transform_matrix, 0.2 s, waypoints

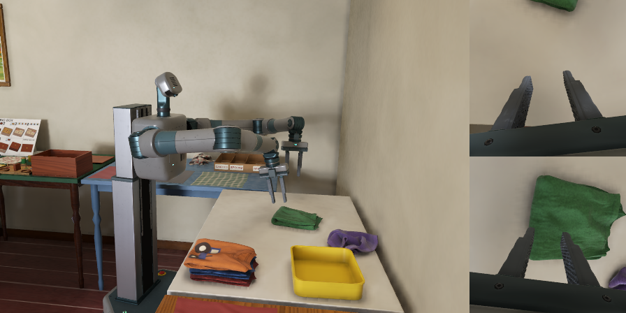R 639 -4 877, 21 3 -98, 98 -1 21, 43. L 660 239 942, 0 -14 -99, -93 -36 5, 50. Base. Camera 941 -1720 1472, -28 93 -22, 96 29 2
right matrix: 0.001 0.978 0.210 0.639 1.000 -0.008 0.030 -0.004 0.031 0.210 -0.977 0.877; gripper: 0.043
left matrix: 0.362 -0.932 0.004 0.660 -0.923 -0.359 -0.139 0.239 0.131 0.047 -0.990 0.942; gripper: 0.050
base: 0.000 0.000 0.000

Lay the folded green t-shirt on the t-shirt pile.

right matrix: 0.021 0.966 0.257 0.631 1.000 -0.025 0.010 0.004 0.017 0.256 -0.966 0.844
left matrix: 0.361 -0.933 0.005 0.660 -0.923 -0.358 -0.138 0.238 0.130 0.045 -0.990 0.942
